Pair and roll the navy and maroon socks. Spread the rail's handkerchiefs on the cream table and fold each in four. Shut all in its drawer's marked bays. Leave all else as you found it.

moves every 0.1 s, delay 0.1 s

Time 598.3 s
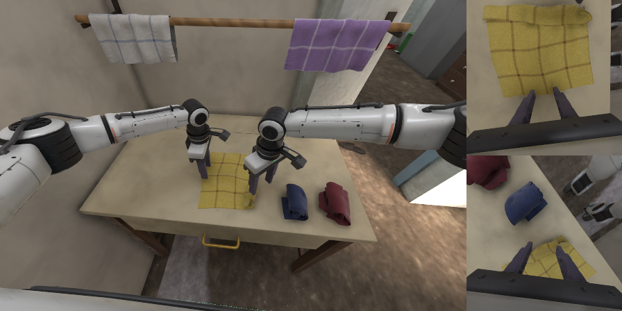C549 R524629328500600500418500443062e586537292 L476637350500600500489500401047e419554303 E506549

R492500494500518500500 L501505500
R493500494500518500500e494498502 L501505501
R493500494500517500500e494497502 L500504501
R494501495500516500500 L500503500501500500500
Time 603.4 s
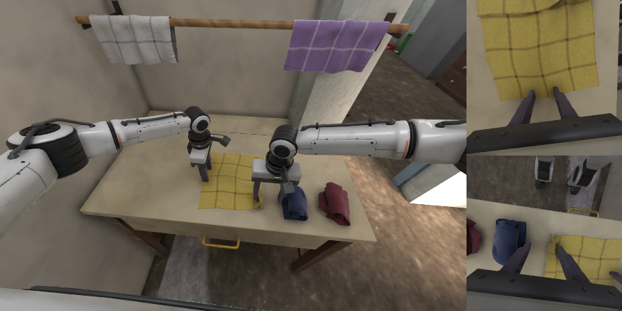C549 R531637321499600500401499511070e593540289 L476643351500600500489500401048e421557303 E506549

R499505506500500499500
R499505506
R500504505500500500493
R502502504
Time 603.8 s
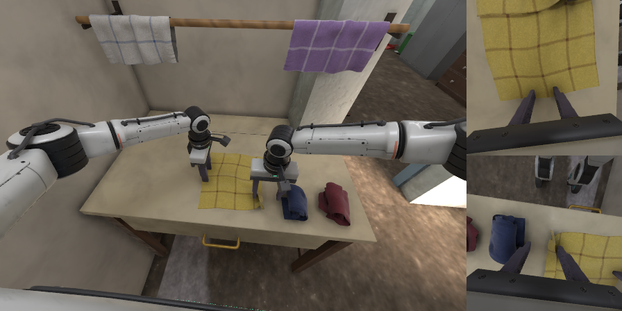C549 R530639324500600500401500511070e591542290 L476643351500600500489500401048e421557303 E506549

R503501503500500500482
R505501502
R507501501500500500473
R507501500
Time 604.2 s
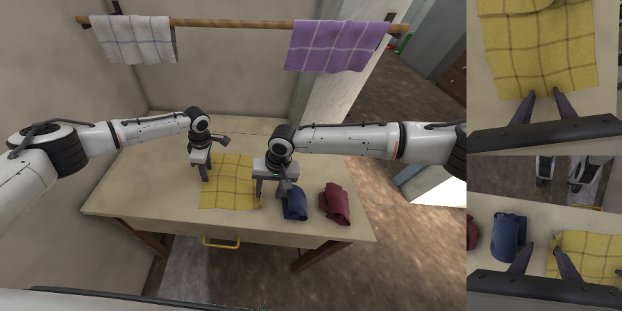C549 R532639325500600500401500511046e591542290 L476643351500600500489500401048e421557303 E506549

R506502500500500500491e503497499
R505504500
R505505500500500500490
R506506499
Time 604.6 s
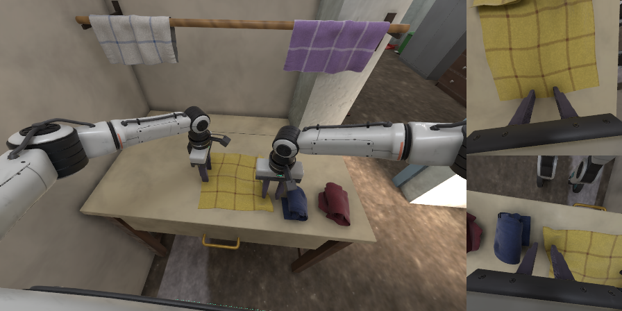C549 R535640325500600500401500511025e593542289 L476643351500600500489500401048e421557303 E506549

R506504500500500500494
R505501500
R504498500500500500503
R502490500
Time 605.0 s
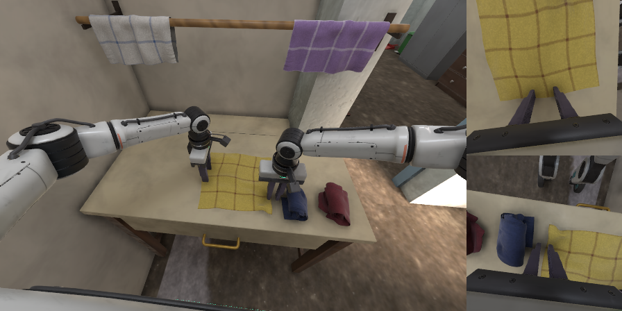C549 R537642325500600500401500511018e594543288 L476643351500600500489500401048e421557303 E506549

R499482502500500500516
R494476507
R489475512499500500528
R487483515
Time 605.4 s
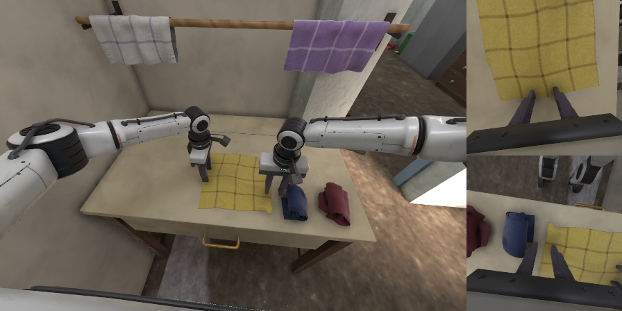C549 R536633327500600500401500511044e595539288 L476643351500600500489500401048e421557303 E506549

R487492516500500500513
R487499517
R488503518500500500509
R490506517e480503507
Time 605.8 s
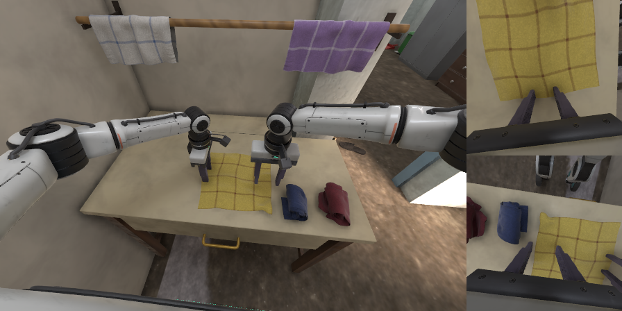C549 R530630334500600499401500511069e588539291 L476643351500600500489500401048e421557303 E506549

R491507515
R495504510
hold
hold
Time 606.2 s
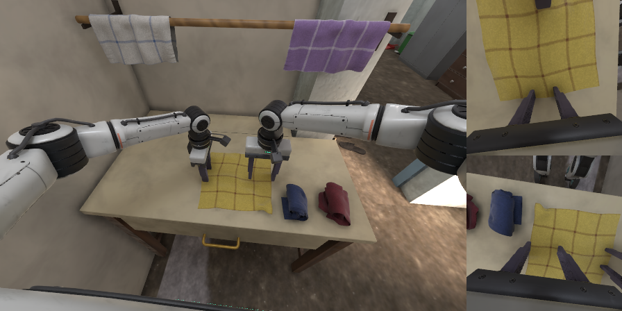C549 R527632339500600499401500511070e581540293 L476643351500600500489500401048e421557303 E506549

hold
R500501501500496499500
R501501501500492499497
R501500501500491500500
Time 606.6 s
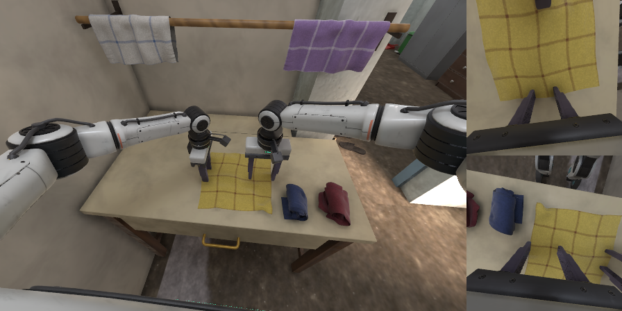C549 R527632339501600499400501507070e581540293 L476643351500600500489500401048e421557303 E506549

R502500501500490501500
R502501502500488500500
R502501502500487500497
R501501502500487500500
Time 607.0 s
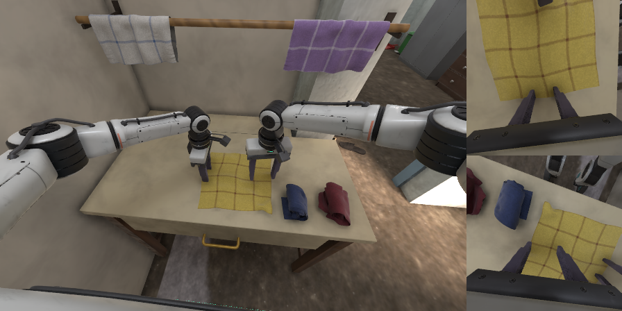C549 R528632340500600500400500490064e581541293 L476643351500600500489500401048e421557303 E506549

R502501502500486500500
R502501502500485500500
R503501502500485500496
R503501502500484500500
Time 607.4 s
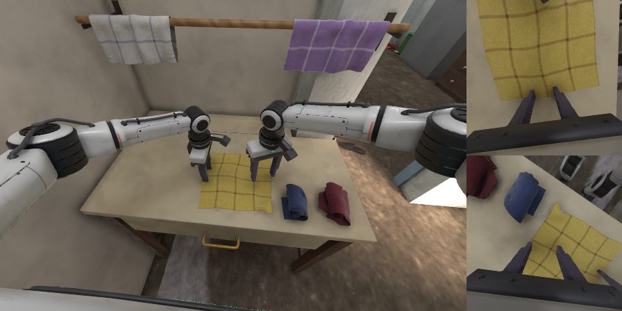C549 R529632341500600500405500468060e582541293 L476643351500600500489500401048e421557303 E506549

R502502502500483500500e501498499
R502502503500483500500
R502502503500483500496
R502503502500482500500
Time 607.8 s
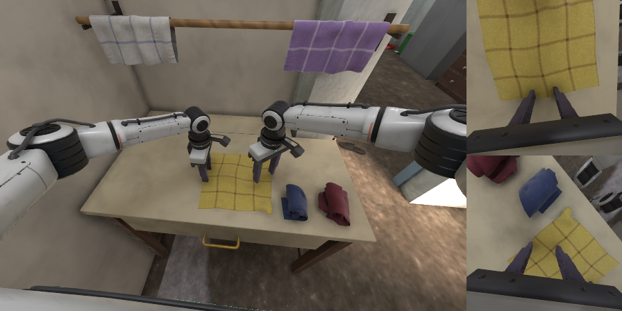C549 R530633342500600500416500445056e582542293 L476643351500600500489500401048e421557303 E506549

R503503502500482500500
R503503502500482500500
R503504503500482500495
R503504503500482500500
